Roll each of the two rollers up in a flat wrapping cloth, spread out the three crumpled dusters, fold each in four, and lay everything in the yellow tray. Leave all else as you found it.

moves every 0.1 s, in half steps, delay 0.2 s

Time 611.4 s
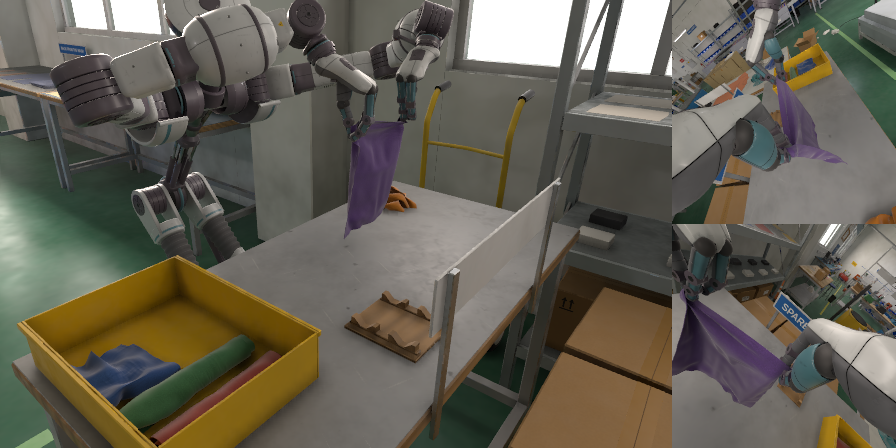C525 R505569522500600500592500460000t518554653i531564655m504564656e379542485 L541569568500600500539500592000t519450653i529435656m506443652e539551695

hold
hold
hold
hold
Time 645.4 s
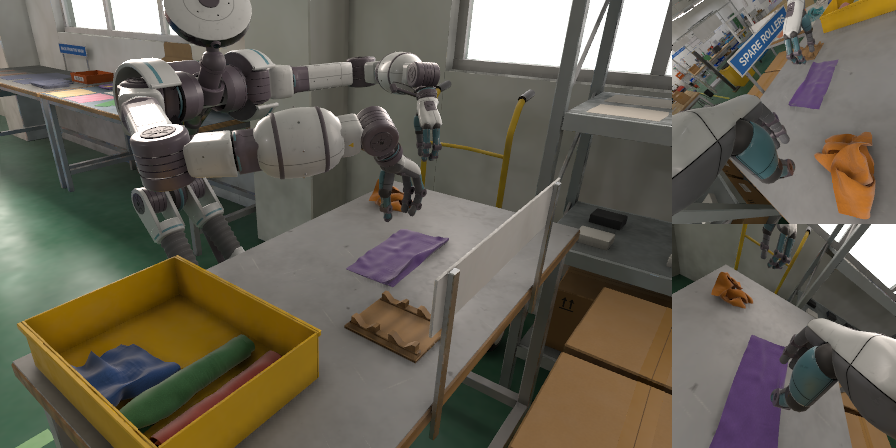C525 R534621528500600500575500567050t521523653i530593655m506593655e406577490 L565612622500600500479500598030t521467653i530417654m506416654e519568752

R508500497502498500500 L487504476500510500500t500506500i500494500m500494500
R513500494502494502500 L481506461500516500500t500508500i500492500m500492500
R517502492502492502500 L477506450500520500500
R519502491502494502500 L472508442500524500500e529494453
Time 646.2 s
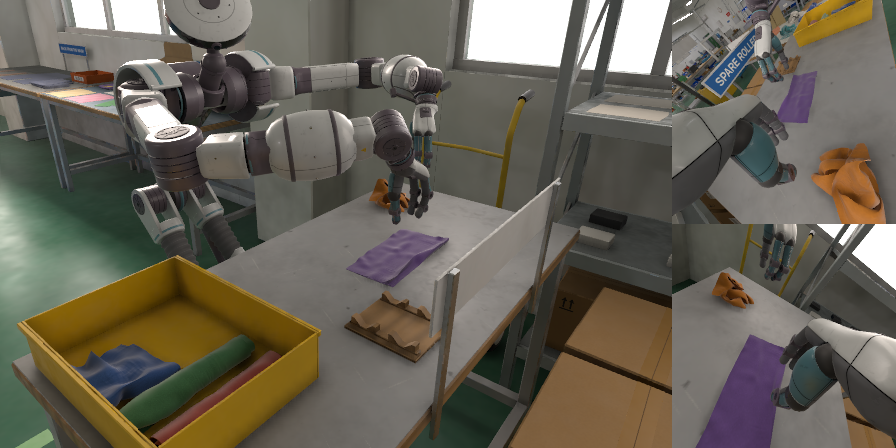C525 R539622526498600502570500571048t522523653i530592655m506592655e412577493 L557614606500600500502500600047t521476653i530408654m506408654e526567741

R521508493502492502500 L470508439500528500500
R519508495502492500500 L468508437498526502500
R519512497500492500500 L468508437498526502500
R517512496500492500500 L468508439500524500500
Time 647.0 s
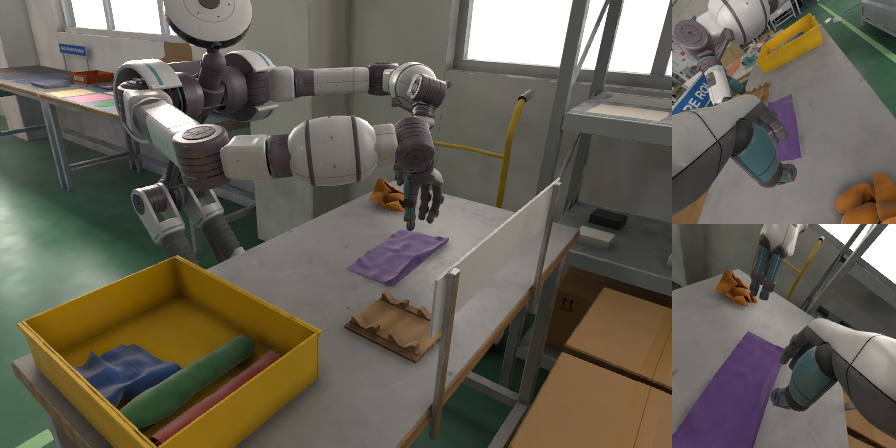C525 R546625524496600503562500579048t522523653i530592655m506592655e424579500 L545617580500600500538500593047t521476653i530408654m506408654e537569714

R504520501 L466514439498512498500e510502441
R502522502500498500500 L466516439498510498500
R502522502 L468516441498508498500
R502522502 L468516441498510498500
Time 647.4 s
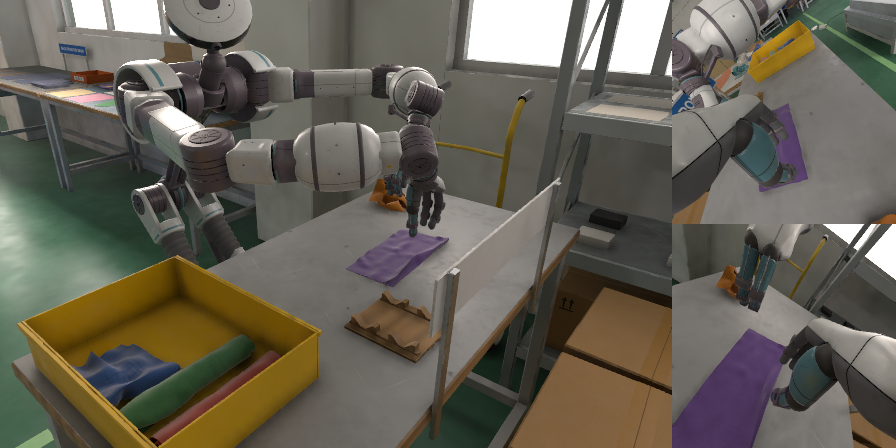C525 R548629524496600503560500580048t522523653i530592655m506592655e426581502 L539620569501600499546500589047t521476653i530408654m506408654e540569702

R500522502 L468516441498510498500e504504442
R500522502e500506500 L468516439498510498500e502502438
R498522502e500504500 L468516439498510498500e500506439
R498520502 L472524442498510498500e498512439
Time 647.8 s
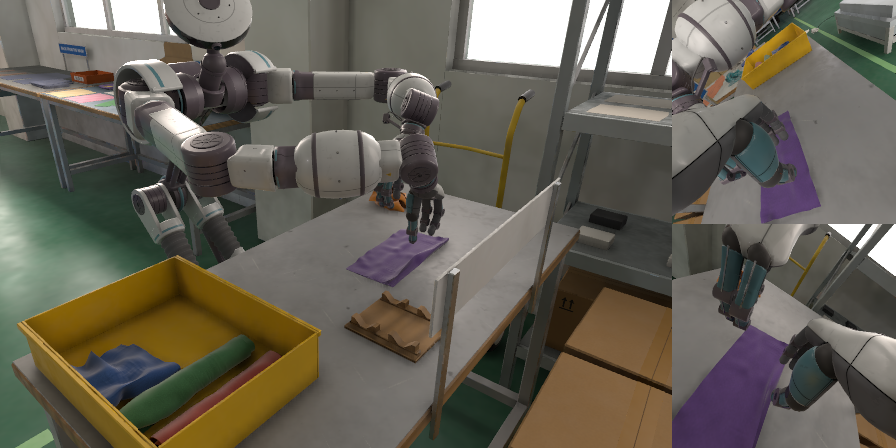C525 R548634525496600503560500580048t522523653i530592655m506592655e427584503 L532624554503600499553500585047t521476653i530408654m506408654e542571689

R498522502 L477534448498508498500e497516445
R500522500 L487550462498506498500e497524461
R500522500 L499560476e497530475
R500518502 L506558487e498528488
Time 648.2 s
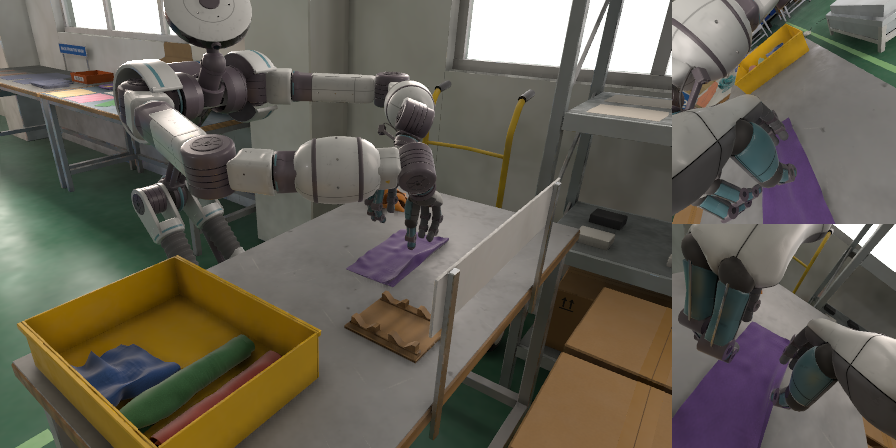C525 R548638525496600503560500580048t522523653i530592655m506592655e426585503 L527628544504600498558499582047t521476653i530408654m506408654e542573676

R498516502 L507548491e497526490
R498512502 L505538497e499518496
R498508500 L505526497
hold
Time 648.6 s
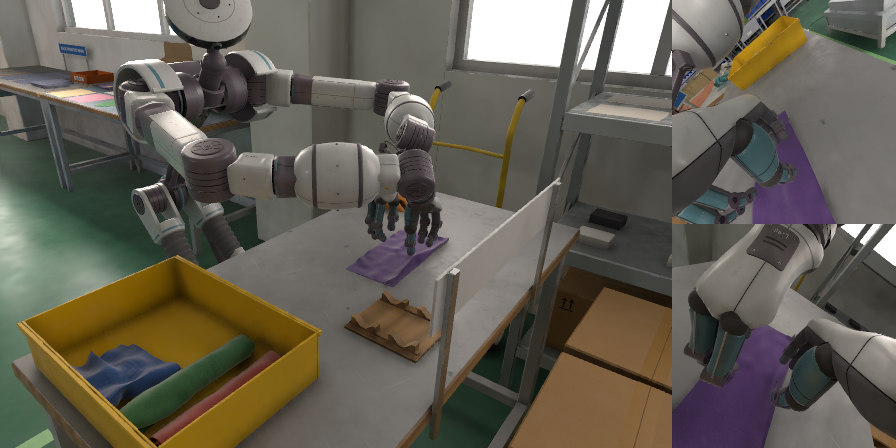C525 R548642525496600503560500580048t522523653i530592655m506592655e426588503 L527640540504600497559499581047t521476653i530408654m506408654e541579672

R500500500
hold
hold
R500506500 L500506500
R500512500 L500514500
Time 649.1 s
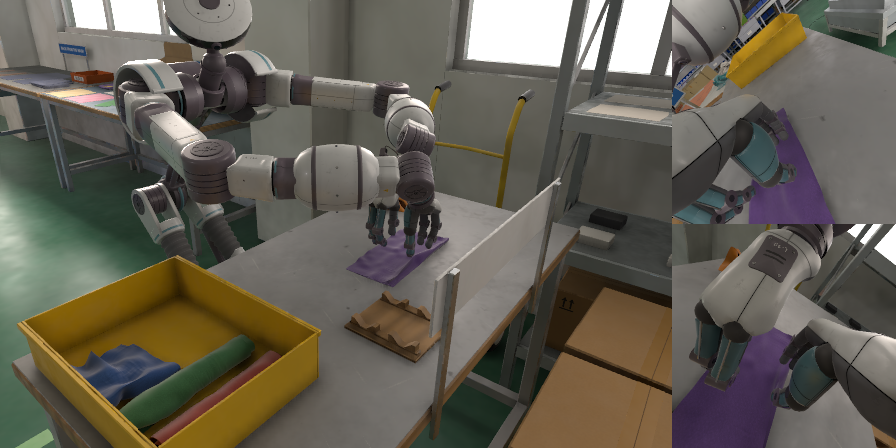C525 R547643525496600503560500580048t522523653i530592655m506592655e426588503 L528643539504600497559500581047t521476653i530408654m506408654e541580671

R500520500 L500522500500500502500
R500524500498498498500 L500524500
R500526500 L500524500502500502500
R500522500 L500522500
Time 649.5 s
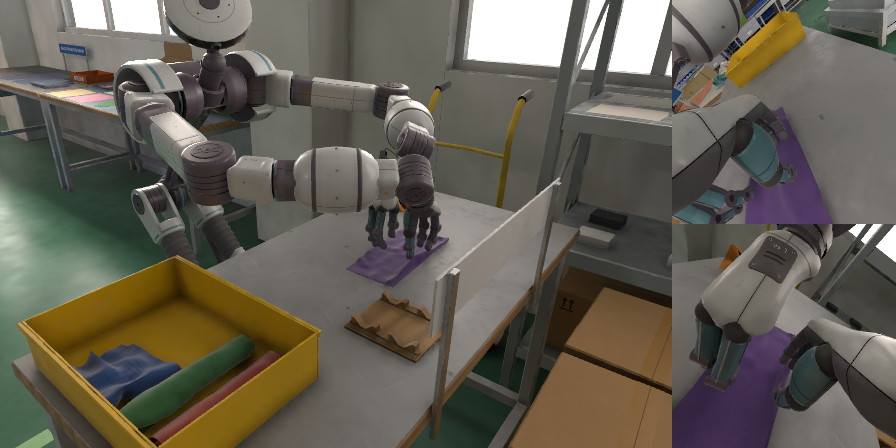C525 R547646525496600503560500580048t522523653i530592655m506592655e426590503 L528646539504600497559500581047t521476653i530408654m506408654e541582671

R500518500 L500516500
R500512500 L502512500
hold
hold
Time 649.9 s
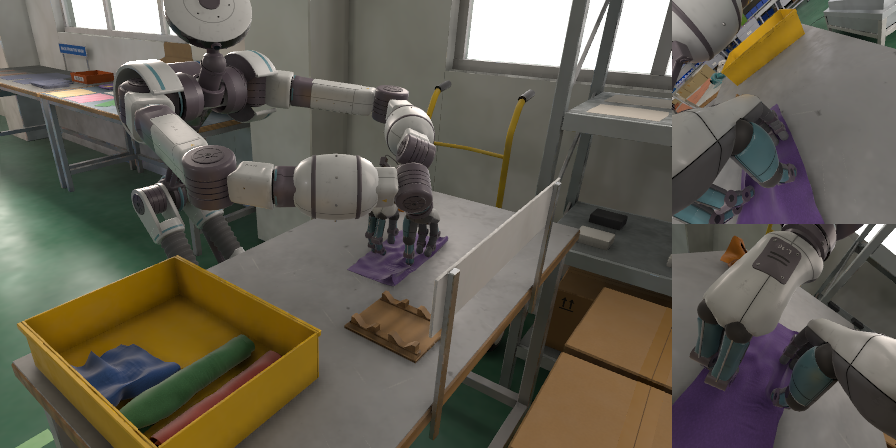C525 R547650525497600502559500581047t521524653i530592655m506591654e425592504 L528650539503600498559500581047t521476653i530408654m506408654e541584671

Ri500500499m500501500 Li500499501
Rm500502500
Ri500501500 Lt501501501
Rm500502501
Lt501500500i500501500
Rt500504500i500497500m500498501 Lt500496500i500504500m500504500
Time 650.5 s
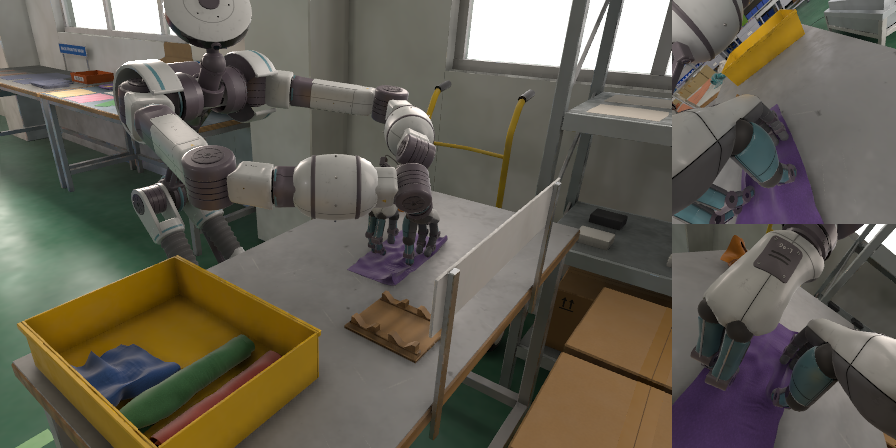C525 R547650525497600502559500581048t521524653i530592654m506592654e425592504 L528650539503600497559500581047t521476653i530409655m506408654e541585671

Rt500505500i500495500m500496500 Lt500494500i500506500m500505500
Ri500495500m500496500 L502508500m500505500
Rt500504500i500495500m500496500 Lt500495500i500506500m500505500
Rt500504500i500495500m500496500 Lt500495500i500506500m500505500
Rt500504500i500495500m500496500 Lt500495500i500506500m500505500
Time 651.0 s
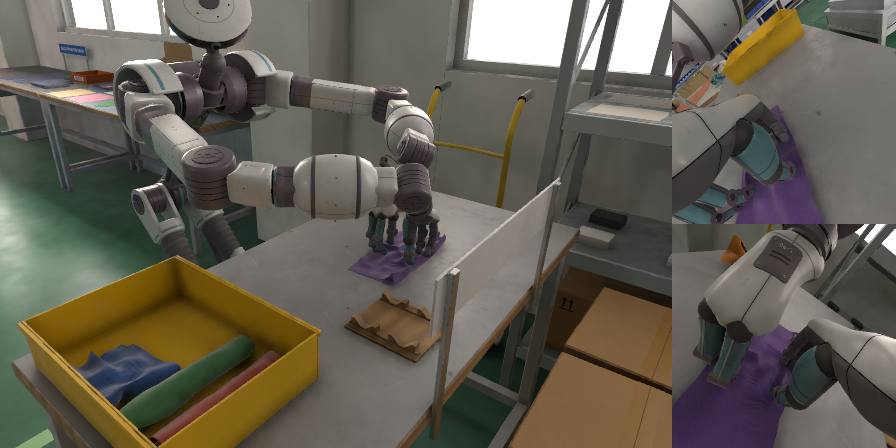C525 R547650525497600502559500581042t521527653i530589655m506589654e425592504 L528650539503600498559500581040t521472654i530413655m506412654e541584671

Rt500505500i500495500m500496501 Lt500495500i500506500m500505500
Rt500505500i500495500m500496501 Lt501495500i500506500m500505500
Rt500505500i500495500m500495500 Lt501494500i500506500m500505500
Rt500505500i500494500m500495500 Lt501494500i500506500m500505500
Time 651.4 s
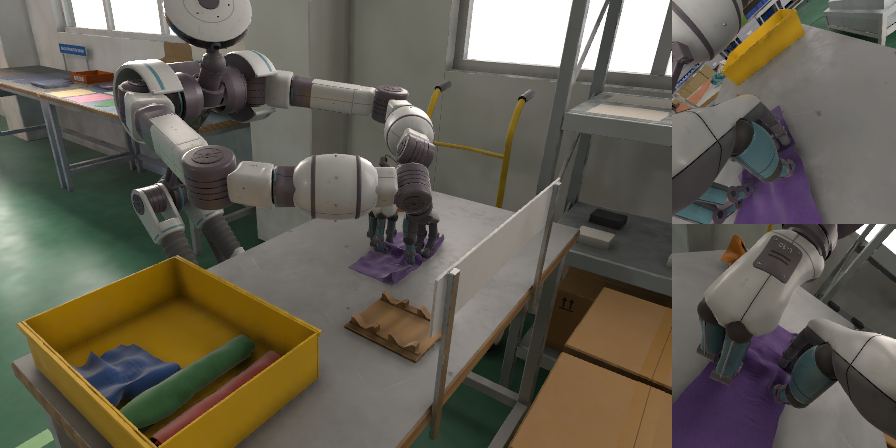C525 R547650525497600502559500581032t521531653i530582655m506583654e426592504 L528650539503600498559500581027t521467654i530420655m506419655e541584671

Rt500505500i500494500m500495500 Lt500494500i500506500m500505500
Rt500505500i500494500m500495500 Lt500494500i500506500m500505500
Rt500506500i500494500m500495500 Lt500493500i500506500m500505500
Rt500506500i500494500m500495500 Lt500492499i500507499m500505500
